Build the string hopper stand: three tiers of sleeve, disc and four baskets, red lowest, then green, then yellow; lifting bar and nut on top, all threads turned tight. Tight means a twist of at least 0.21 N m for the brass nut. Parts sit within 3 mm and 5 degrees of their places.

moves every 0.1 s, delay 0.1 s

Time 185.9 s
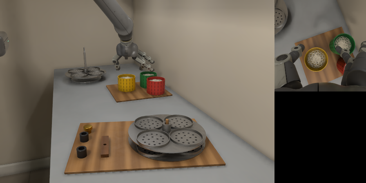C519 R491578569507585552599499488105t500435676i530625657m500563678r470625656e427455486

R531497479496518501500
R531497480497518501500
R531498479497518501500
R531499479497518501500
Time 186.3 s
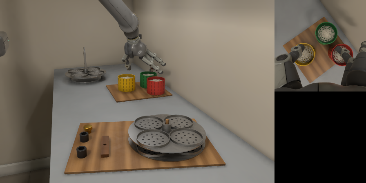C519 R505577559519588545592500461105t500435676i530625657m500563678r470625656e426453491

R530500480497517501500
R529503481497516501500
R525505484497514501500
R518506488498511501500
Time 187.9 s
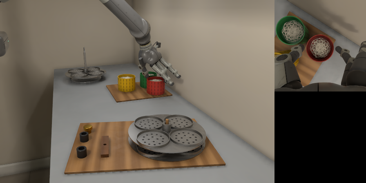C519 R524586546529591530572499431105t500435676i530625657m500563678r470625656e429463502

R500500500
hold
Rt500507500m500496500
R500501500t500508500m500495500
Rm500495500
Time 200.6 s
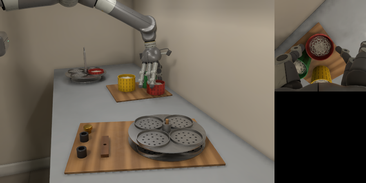C519 R524591547516599493459500409104t500435676i530624657m500562678r470624657e424484534

Rt500503500m500495500
Rt500502500m500495500
Rt500502500m500495500
Rt500499500m500499500
Rt500502500i500497503m500495500r500497503
Ri500493506r500493506
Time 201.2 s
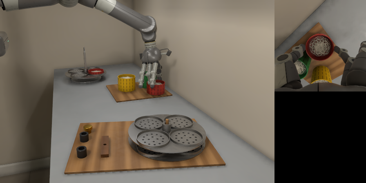C519 R524591547516599493459500409094t500439676i530624657m500556678r470624657e424485534

R500499500t500504500m500494500
R500493500t500505500i500495504r500493505
R498486499499499499500i500495504r500493505
R491477498499497499500i500494504m500494500r500493505
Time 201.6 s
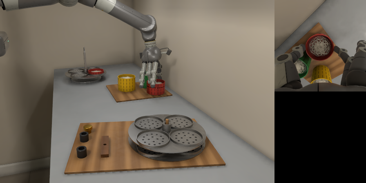C519 R524590547516599493459500409092t500439676i530618663m500555678r470616664e424484534

R483472497500494500500r500493505
R471474498500489500500
R459479500499485500500i500496503
R451484507499483501500
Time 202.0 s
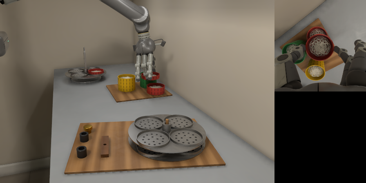C519 R514579546518598495471501404092t500439676i530612667m500555678r470609669e417467536

R448490512500482501500
R448495515500482501500
R449497518499483501500
R450499522499483501500
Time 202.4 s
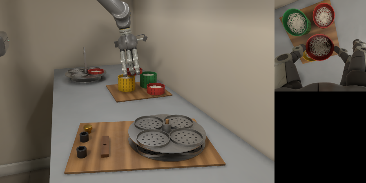C519 R491575552519598500499501400092t500440676i530609669m500555678r470609669e405446537

R450501523500483501500
R451502524500483501500
R452502525500483501500
R453502526500484501500
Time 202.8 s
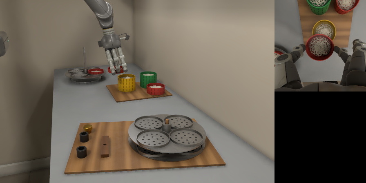C519 R470575563518598505525500403092t500440676i530609669m500555678r470609669e394436537

R453503527500484500500
R453504527500483500500
R454504527500483501500
R454504528500484501500
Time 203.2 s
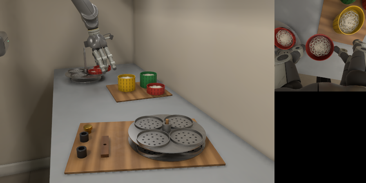C519 R448577575516598509549500413092t500439676i530609669m500555678r470609669e386431539

R454504529500483501500
R454504529500483501500
R455505529500484500500
R456506528500485500500
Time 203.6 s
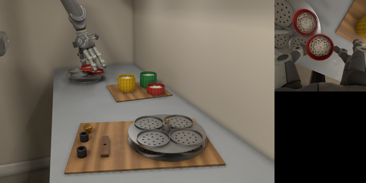C519 R428579588513598512570500429092t500440676i530609669m500555678r470609669e378429542

R459508527500485501500
R469509523500489501500
R481510516501495500500
R491506509501498500500
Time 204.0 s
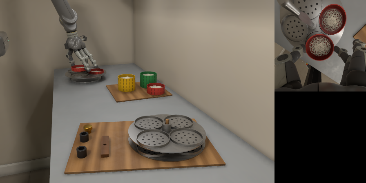C519 R412583599510598514582500443092t500439676i530609669m500555678r470609669e372431547

R497502503
hold
hold
hold
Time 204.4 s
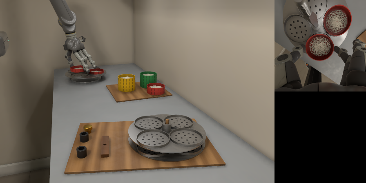C519 R411584601510598515583500444092t500439676i530609669m500555678r470609669e372432549

R500506500500500501500
R501512500
R502514499500500501500
R501511499
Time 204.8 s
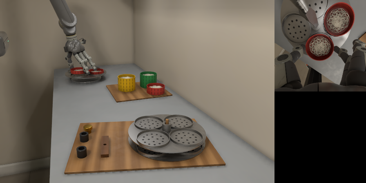C519 R411587601509598515583501444092t500439676i530609669m500555678r470609669e374434550

R500508499
R500506501
hold
hold
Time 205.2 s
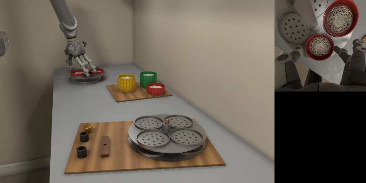C519 R411591601508599515583501444092t500439676i530609669m500555678r470609669e376436552

hold
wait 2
R500501499t500502500m500497500
Rt500501500m500499500
Rt500498500m500502500
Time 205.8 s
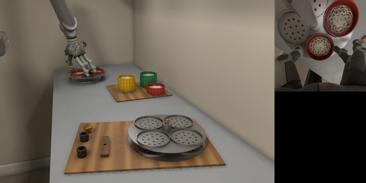C519 R411591601509599515583501444092t500439676i530609669m500555678r470609669e376437552

R500500500t500497500m500503500
Rt500495500m500504500
Rt500495500i500504497m500506500r500505497
R500497500t500497500i500510493r500510493
R501493500t500499500i500512491r500512491
R506488497500502500500i500511492r500510492e500492493
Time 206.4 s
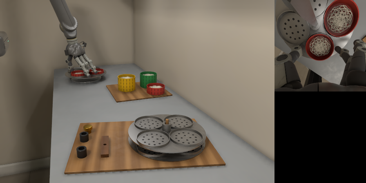C519 R411591601509598515583501444104t500434676i530612667m500561678r470613666e376436552

R515484493500505500500i500506495r500507494e502491490
R528484488500509500500i500505496e506492488
R539487484500512500500
R545489481499514500500r500501499
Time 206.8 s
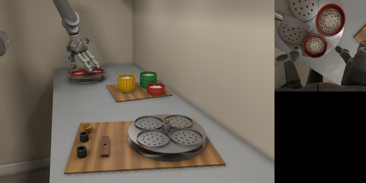C519 R418585598510598514578501438104t500435676i530623658m500562678r470623658e377433548

R547492480499515500500i500502498r500501499
R547494480499515500500
R546494479499515500500
R546495478499516501500
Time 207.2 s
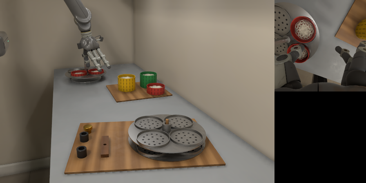C519 R438581589512599511562501422104t500435676i530623659m500562678r470624657e383434544

R546496478499516501500
R547495479499516501500
R546495478499516501500
R546496477499515501500
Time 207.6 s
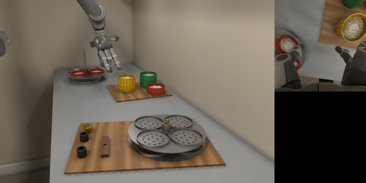C519 R459579579512599506541501409104t500435676i530623659m500562678r470624657e390438543

R546497477499516501500
R546496477500516501500
R546496477500516501500
R546497476500516501500
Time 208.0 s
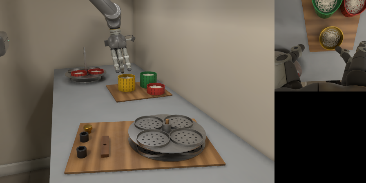C519 R479577569511599502517500401104t500435676i530623659m500562678r470624657e399445542

R545498476500516501500
R545499476500516501500
R545500476500516501500
R545504476500516501500
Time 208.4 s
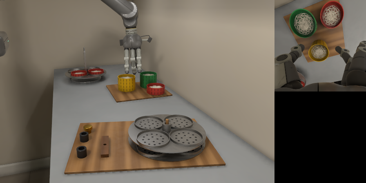C519 R499576558509600499492500400104t500435676i530623659m500562678r470624657e410457539

R545508477500516501500
R539516482500515500500
R532523487501513499500
R520524495501509499500
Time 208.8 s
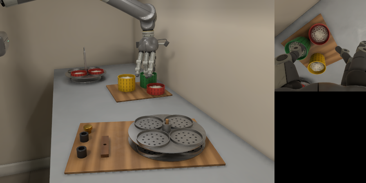C519 R518580547506600497468499405104t500435676i530623659m500562678r470624657e423477532

R510520501500505499500
R504511504
hold
hold
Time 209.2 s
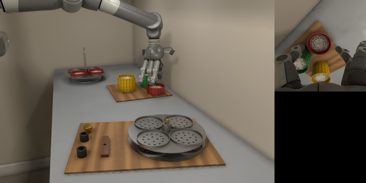C519 R524588546506600496459499409104t500435676i530623659m500562678r470624657e428491528

hold
hold
R500508500501500500500
R500516500
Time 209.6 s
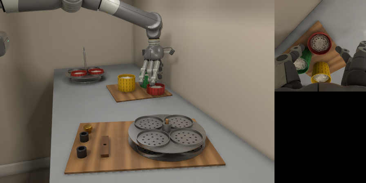C519 R524588547506600496459499409104t500435676i530623659m500562678r470624657e428490528

R500519499
R500515500
R500508500
hold
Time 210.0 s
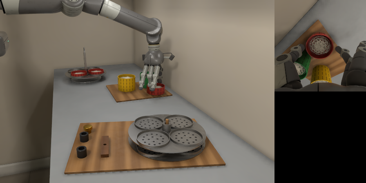C519 R524595547506600497459500409104t500435676i530623659m500562678r470624657e428495527

R500499500
hold
Rt500505500i500502498m500496500
R500500500m500495500
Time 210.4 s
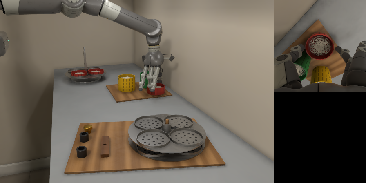C519 R524596547506600497459500409104t500435676i530623659m500562678r470624657e428496527

R500501500t500505500m500495500
Rm500495500
Rt500502500m500495500
Rt500502500m500495500
Rt500499500m500498500
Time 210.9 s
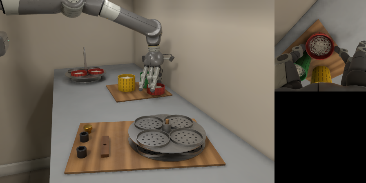C519 R524596547506600497459500409093t500439676i530622660m500556678r470624657e428496527

Rt500502500i500499500m500495500r500495504
Ri500497502r500493506
Rt500505500i500496503m500494500r500492506
R500499499i500499501r500492506
R500493499i500501499r500492506
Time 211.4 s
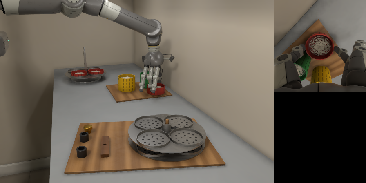C519 R524596547506600497459500409092t500439676i530614666m500555678r470617663e428496527

R500486500
R499478500500499500500i500501499r500495504
R496472499500497500500i500498502r500496502
R489466499500492500500i500496503
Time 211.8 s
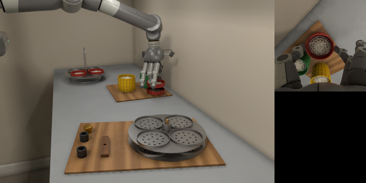C519 R524589546506600498460500408092t500439676i530615665m500555678r470610668e428491528

R480465500500487501500
R474473506500484501500i500499500
R471484512500482501500
R469491518499482501500i500499500
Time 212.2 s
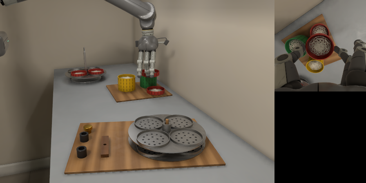C519 R515576548507600500480501402092t500440676i530612667m500555678r470608669e422471532

R468494523499482501500i500496502
R467496527500482502500
R467498529500482502500e486483507
R468499531499482501500e485485508
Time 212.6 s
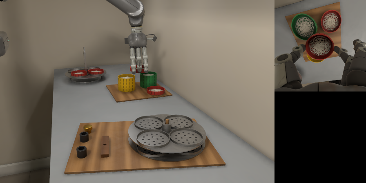C519 R500574559505600501508501400092t500440676i530608669m500555678r470608669e413459536

R467499534500482501500
R466499536500483501500
R466500537500483501500
R466501538499483502500
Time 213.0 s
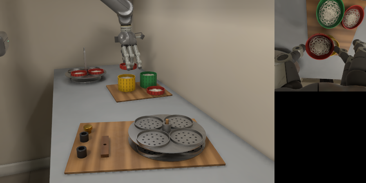C519 R486574575504600502535500406092t500440676i530608669m500555678r470608669e406453540

R466501539499482502500
R466502539500482501500
R465502539500483501500
R466502539500483501500
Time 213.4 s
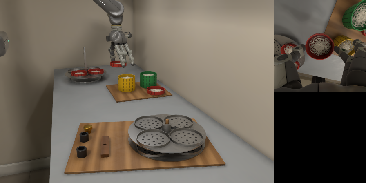C519 R470574592502600502560500420092t500440676i530608669m500555678r470608669e400451546

R466502540500482500500
R466502540500482500500
R465502540500483501500
R466503538500483501500
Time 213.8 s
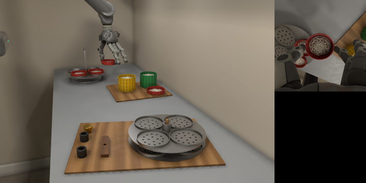C519 R455575610501600502579500439092t500440676i530608669m500555678r470608669e393452553

R465504538500482500500
R465505536500482500500
R464506535500482500500
R465508530500483500500
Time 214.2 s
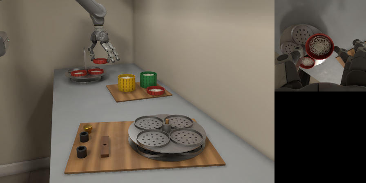C519 R440577627500600501593500463092t500440676i530608669m500555678r470608669e388456560

R465510525500485501500
R472510514500489500500
R481509506500494500500
R490506501
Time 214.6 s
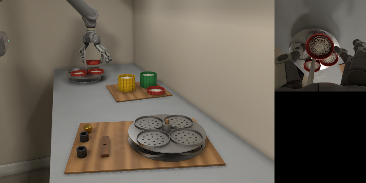C519 R426582636500600500598500483092t500440676i530608669m500555678r470608669e382460565

R497502500500499500500
hold
hold
hold
hold
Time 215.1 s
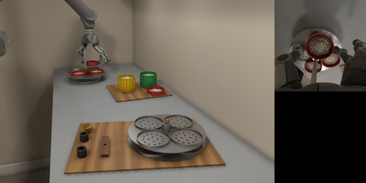C519 R425583636500600500599500484092t500440676i530608669m500555678r470608669e381460565

R501507499
R501515499
R500516499
R500512500
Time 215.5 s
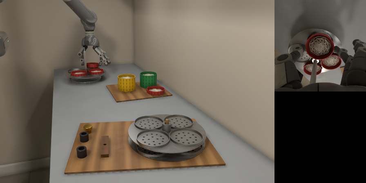C519 R425587636500600500599500484092t500440676i530608669m500555678r470608669e382462566

R500509499
R500507500
R500504500
R500501500
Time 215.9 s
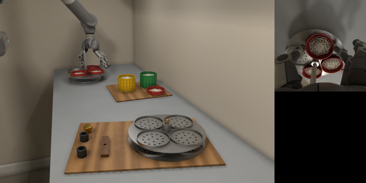C519 R425591636500600500599500484092t500440676i530608669m500555678r470608669e382465567

hold
hold
Rt500503500m500496500
R500501500t500501500m500499500
